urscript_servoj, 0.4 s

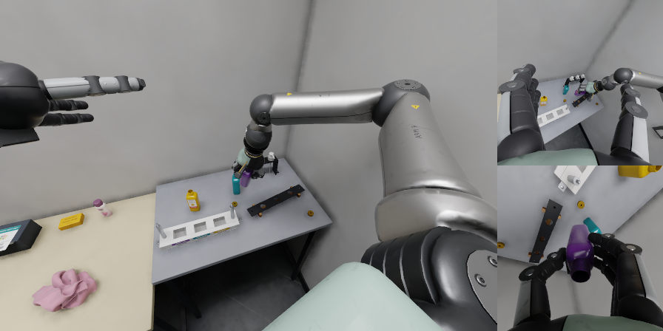R joints 108 56 -110 111 -72 -11 111, 573 -311 1114, 34 -5 -94, 79 55 26, 35, tips 0 -27 145, 23 21 146, 0 26 147, -23 24 146. L joints 94 45 -46 127 -65 -7 -126, 514 3 1493, 57 -75 -33, -68 -66 32, 126, tips 0 76 145, 23 -74 147, 0 -74 147, -23 -74 147. Torso joints 875. Base. Camera 127 -45 1610, 64 -39 -66, -52 -86 0
servoj([1.8822, 0.9755, -1.9213, 1.9431, -1.2595, -0.1886, 1.9359]) # right
rq_move(185) # right
set_thumb([0.000, -0.027, 0.145]) # right
set_index([0.023, 0.021, 0.146]) # right
set_middle([0.000, 0.026, 0.147]) # right
set_ring([-0.023, 0.024, 0.146]) # right
servoj([1.6403, 0.7896, -0.7980, 2.2204, -1.1427, -0.1290, -2.2019]) # left
rq_move(0) # left
set_thumb([0.000, 0.076, 0.145]) # left
set_index([0.023, -0.074, 0.147]) # left
set_middle([0.000, -0.074, 0.147]) # left
set_ring([-0.023, -0.074, 0.147]) # left
set_torso([0.875])
set_base([0.000, 0.000, 0.0000])

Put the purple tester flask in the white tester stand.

servoj([1.8486, 0.8791, -1.9237, 1.9346, -1.2214, -0.2012, 1.7005]) # right
rq_move(216) # right
set_thumb([0.000, -0.015, 0.142]) # right
set_index([0.023, 0.018, 0.145]) # right
set_middle([0.000, 0.017, 0.145]) # right
set_ring([-0.023, 0.018, 0.145]) # right
servoj([1.6385, 0.7910, -0.7979, 2.2192, -1.1413, -0.1281, -2.2043]) # left
set_base([0.000, 0.000, 0.0001])
